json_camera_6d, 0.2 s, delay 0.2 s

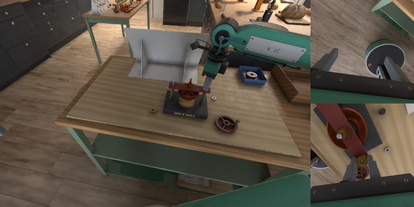R 216 -75 591, 0 69 72, 52 -62 59, 25. L -490 84 385, 0 69 72, 98 -15 15, 110. Base. Camera 527, 0 -69 -72
{"right": {"position": [0.216, -0.075, 0.591], "rotation": [-0.854, -0.373, 0.362, 0.520, -0.618, 0.590], "gripper": 0.025}, "left": {"position": [-0.490, 0.084, 0.385], "rotation": [-0.209, -0.705, 0.678, 0.978, -0.150, 0.146], "gripper": 0.110}, "base": [0.000, 0.000, 0.000]}

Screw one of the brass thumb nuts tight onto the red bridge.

{"right": {"position": [0.216, -0.075, 0.592], "rotation": [-0.137, -0.716, 0.685, 0.991, -0.101, 0.092], "gripper": 0.000}, "left": {"position": [-0.490, 0.084, 0.385], "rotation": [-0.209, -0.705, 0.677, 0.978, -0.150, 0.146], "gripper": 0.110}, "base": [0.000, 0.000, 0.000]}
